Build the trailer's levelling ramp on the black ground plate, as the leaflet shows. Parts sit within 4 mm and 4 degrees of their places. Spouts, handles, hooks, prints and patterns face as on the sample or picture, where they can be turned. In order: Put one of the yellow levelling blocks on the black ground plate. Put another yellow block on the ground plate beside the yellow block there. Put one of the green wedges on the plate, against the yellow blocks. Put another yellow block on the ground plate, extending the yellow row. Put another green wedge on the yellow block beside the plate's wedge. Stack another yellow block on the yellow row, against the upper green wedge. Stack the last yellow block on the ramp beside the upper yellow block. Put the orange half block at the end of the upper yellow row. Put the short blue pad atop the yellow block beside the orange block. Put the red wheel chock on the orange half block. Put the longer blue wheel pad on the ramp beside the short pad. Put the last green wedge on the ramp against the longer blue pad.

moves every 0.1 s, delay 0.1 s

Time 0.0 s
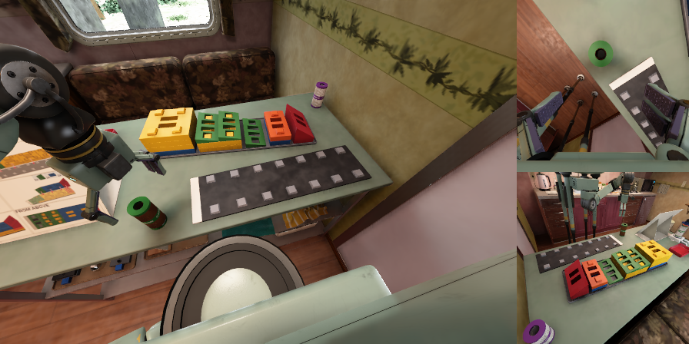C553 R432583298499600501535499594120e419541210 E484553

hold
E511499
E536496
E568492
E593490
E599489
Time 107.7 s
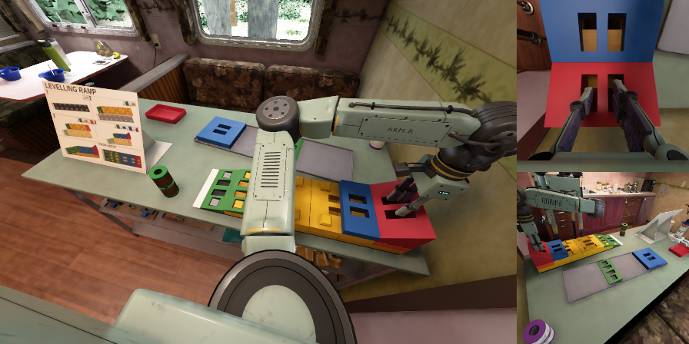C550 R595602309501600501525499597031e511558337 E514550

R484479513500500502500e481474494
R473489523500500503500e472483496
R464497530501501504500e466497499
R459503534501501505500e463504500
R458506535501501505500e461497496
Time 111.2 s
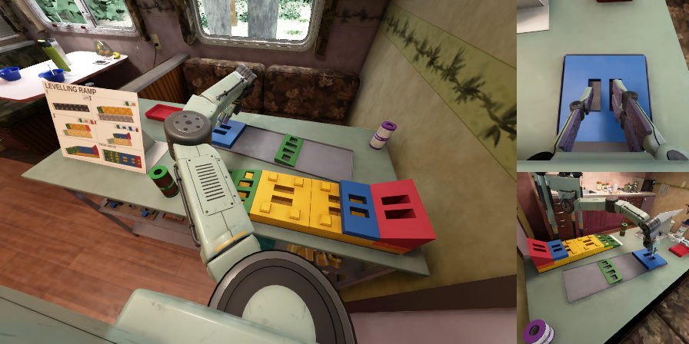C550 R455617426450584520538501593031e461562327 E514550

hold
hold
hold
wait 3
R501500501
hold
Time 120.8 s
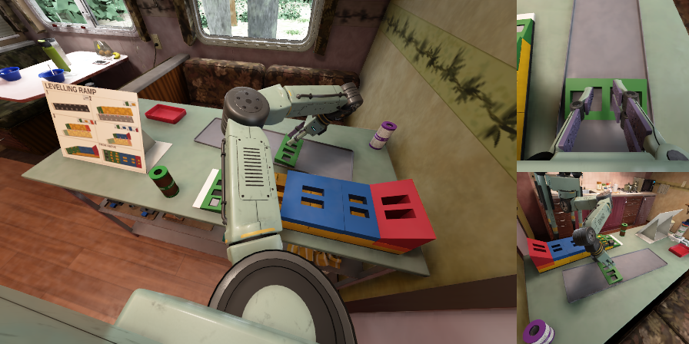C550 R535616394445581521537501593031e491554335 E514550

hold
hold
hold
R500507499
R500515499
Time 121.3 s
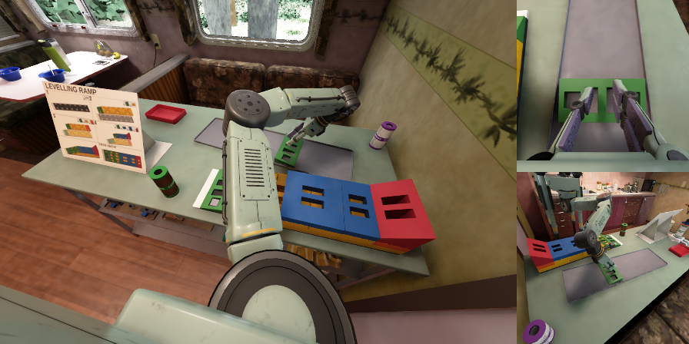C550 R535618395446581522538500593031e491555336 E514550

R500519499
R501518500
R501513500
R500508500
R500504500
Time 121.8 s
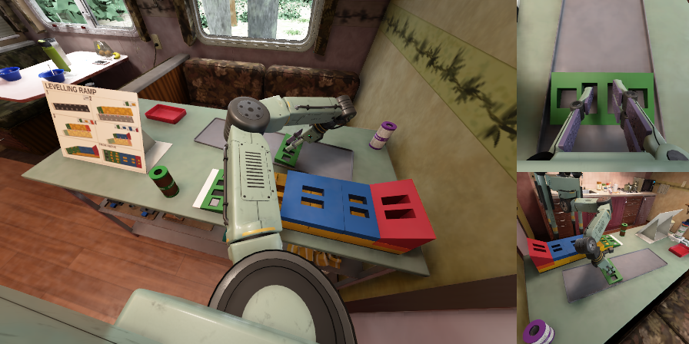C550 R535626395446581522538500593031e491559337 E514550

hold
hold
R500500500500500500468
hold
hold
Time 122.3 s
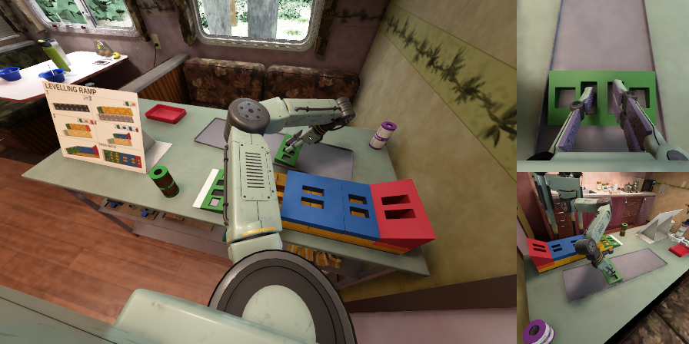C550 R535627395446581522538500593030e491560337 E514550

hold
hold
hold
hold
hold
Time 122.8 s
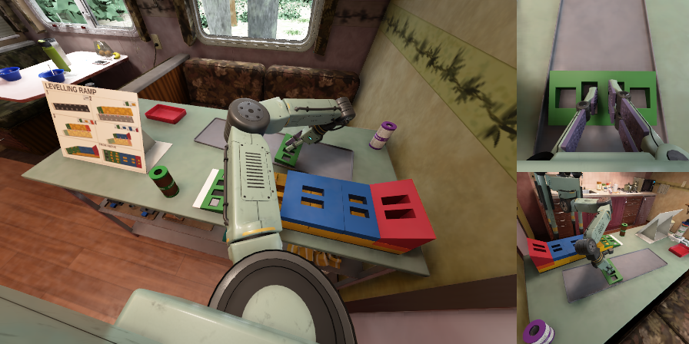C550 R535627395446581522538500593017e491560337 E514550

hold
hold
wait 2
R499499499
hold
hold
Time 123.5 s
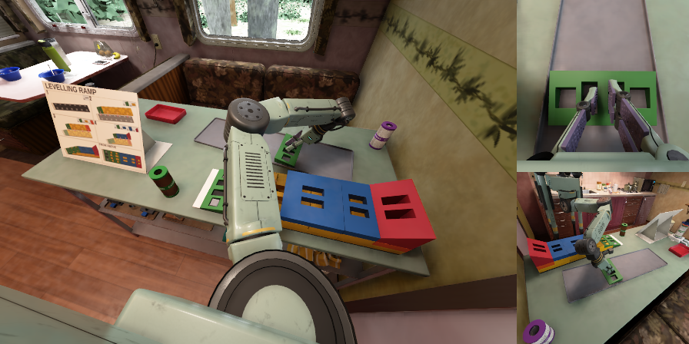C550 R534627395446581522538500593017e491560337 E514550

hold
R500490500
R498481500500498500500e499488497
R492480498500492500500e500487497
R487483497500486500500e503488498
R484487495500482500500e503487497
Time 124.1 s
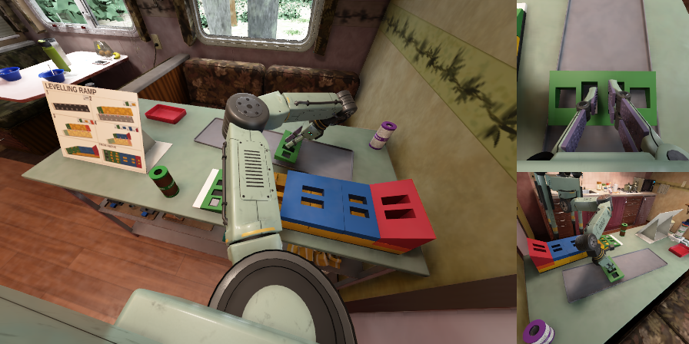C550 R533621394445581520533500594017e491556336 E514550

R483489495500481500500e502491498
R482490494500480500500e499497499
R482491494500480500500e498499500
R482493493500480501500e500493498
R482493493500480501500e501491498
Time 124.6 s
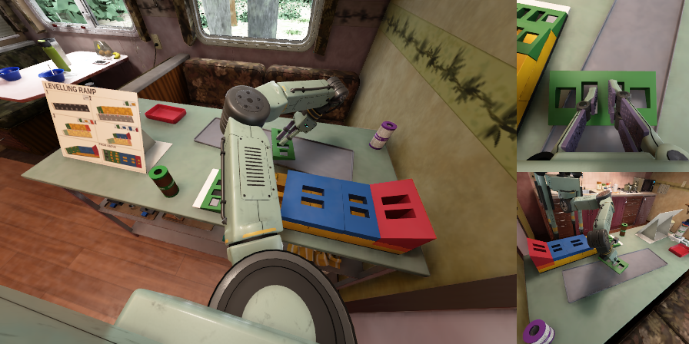C550 R524615391442581499499500600017e490552335 E514550

R484493493500480500500e498496499
R484494492500480500500
R483495491499480500500e494499499
R483495491499480500500e495494497
R484494491500480500500e493493496
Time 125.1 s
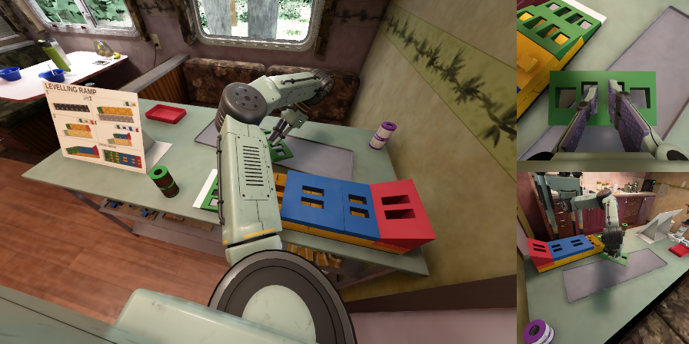C550 R515612387446581478462500593017e488550334 E514550

R485494490500481500500e489496496
R485495489500480500500e487498497
R486495488500480500500e487496496
R487494487500480500500e487494495
R487494487500480500500e485493494
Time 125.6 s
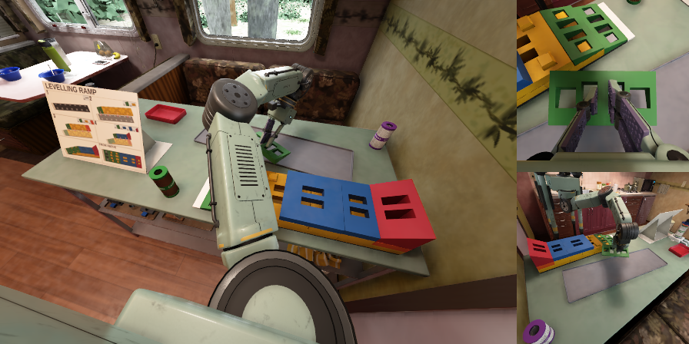C550 R507610382458581460431500573017e483548332 E514550

R488494486499480500500e483495493
R489495485499480500500e481495492
R490495484500480500500
R491494484500480500500
R492494483499480500500
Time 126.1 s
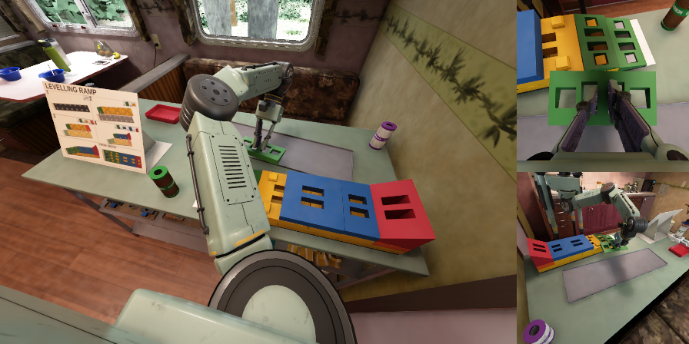C550 R500607374475581447410500543017e473544328 E514550

R494494483499480500500
R495494483500480500500
R496494482500480500500
R497494481500480500500e475495482
R499495482499480500500e471504482
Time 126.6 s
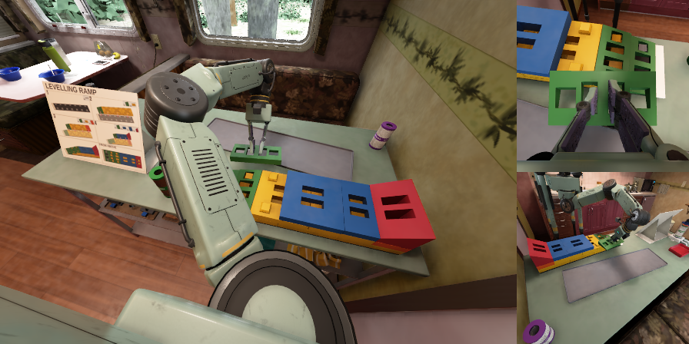C550 R497604365496581442400500507017e461541320 E514550

R500495482499480499500e468510482
R501495482499480499500e468512481
R502495482500480500500e471508479
R503497482500481500500e472510478
R504498482500480500500e471516478
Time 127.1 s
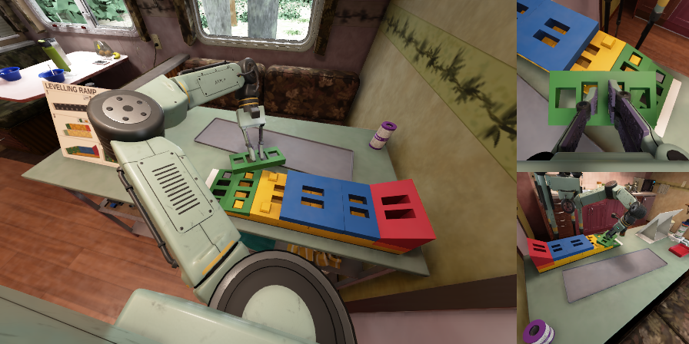C550 R497601355517581444404500471017e445544310 E514550

R504499482499479499500e472514475
R505499483499480499500e476508474
R506499483500480500500e477511474
R506500483500480500500e478512473
R506501483500480499500e478515471
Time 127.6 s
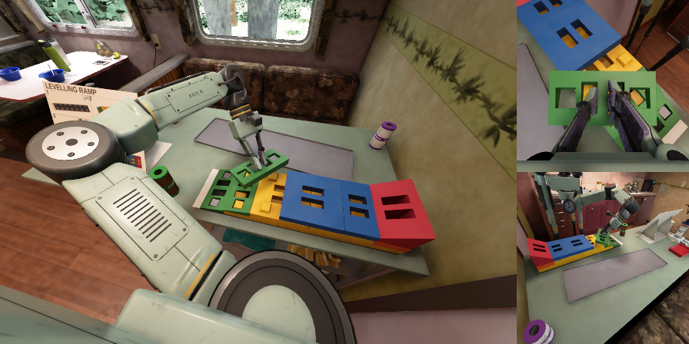C550 R500601346536581454422500438017e431550297 E514550

R507501484499481499500e482510472
R507501484499481500500
R508502484500480500500
R508503484500480500500
R507504485500481499500e489503470
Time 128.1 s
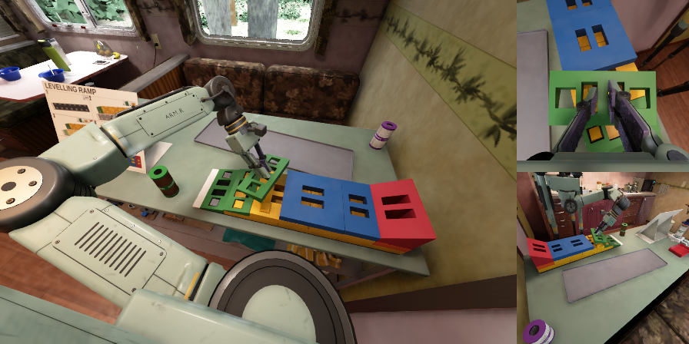C550 R504601337550581470449500414017e421552281 E514550

R507506487500483499500e489511474
R505508490500487499500e492511480
R504507494500492500500
R502504497500496500500
hold
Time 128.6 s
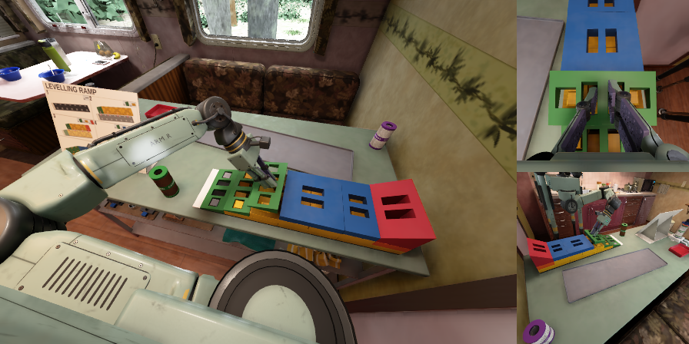C550 R507605331557581485474500403017e417555268 E514550

hold
hold
R501508500
R501516500
R502517500
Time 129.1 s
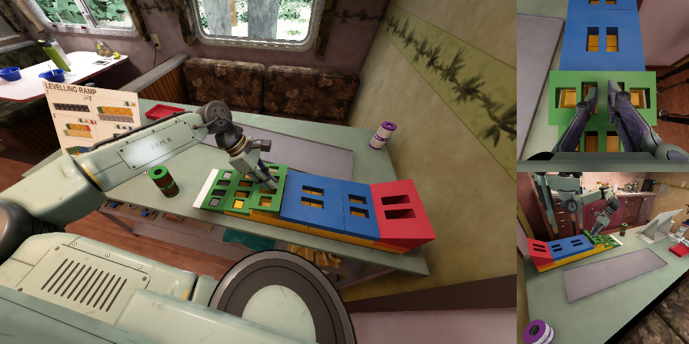C550 R507607330557581485475500403017e416555268 E514550

R502514500
R501510499
R500507500
R500504500
hold
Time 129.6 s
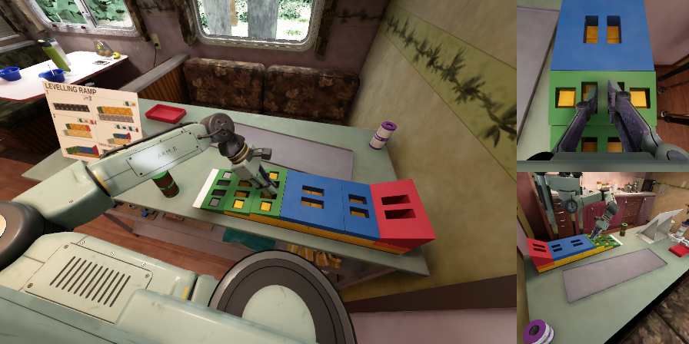C550 R508613330557581486475500403017e416558269 E514550

hold
R500500500500500500515
hold
hold
hold
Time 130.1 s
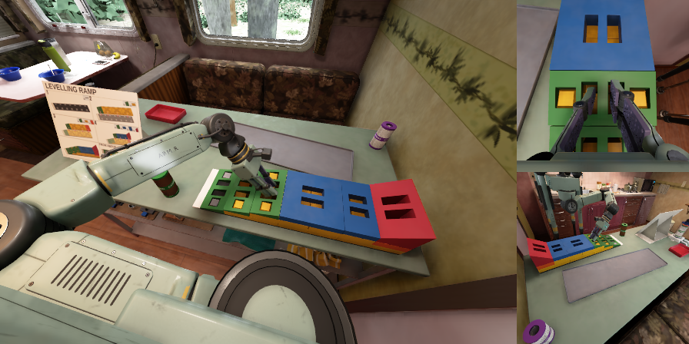C550 R508614330557581485475500403028e416558269 E514550

R500498500
R500490500
R499478500
R498466500e503484496
R496458501e504480495
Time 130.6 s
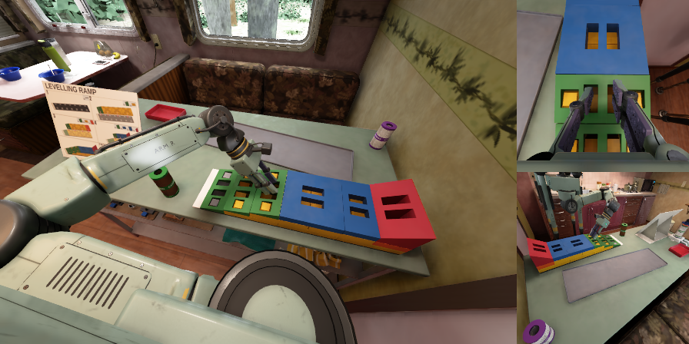C550 R508607330557581485475500403032e416557269 E514550

R493454502e502491498
R490452503500500500528e500500501
R489462503
R490473502
R494485501
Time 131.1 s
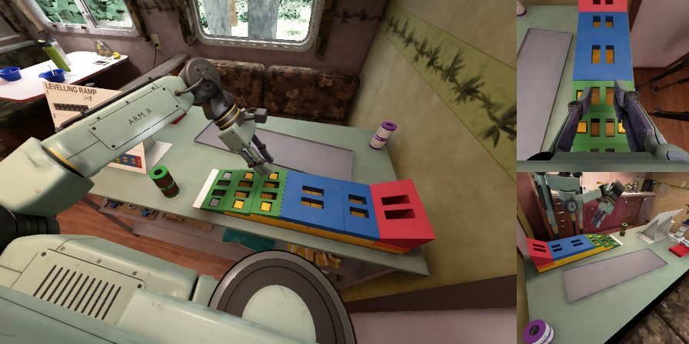C550 R503585331557581486476500403039e417552267 E514550

hold
hold
hold
hold
hold
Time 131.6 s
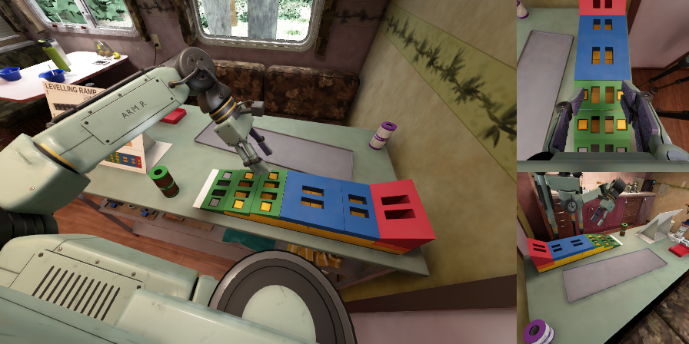C550 R502582332557581486475500403060e417551267 E514550

hold
hold
hold
hold
hold
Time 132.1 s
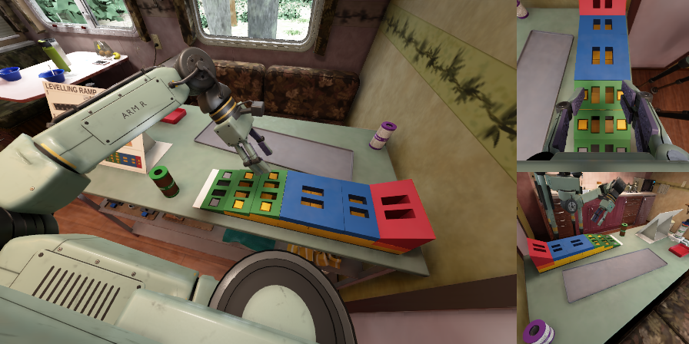C550 R502583332557581486475500403060e417551267 E514550

done
